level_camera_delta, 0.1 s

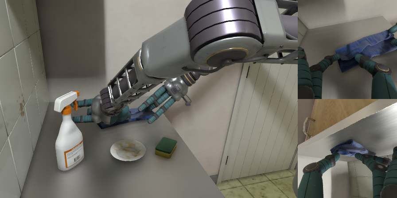R 31 501 1076, -72 69 7, -20 -10 -98, 58, tips 0 -44 232, 37 164 207, 0 42 235, -37 164 206. L -169 502 942, -19 60 78, 98 12 15, 57, tips 0 44 232, 37 -160 210, 0 -41 235, -37 -164 207. Camera 553, 2 39 92, 100 -5 0

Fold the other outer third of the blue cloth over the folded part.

R507498494500500500500t500500500i500500500m500500500r500500500 L502497492500500500501t500500500i500494495m500500500r500500500
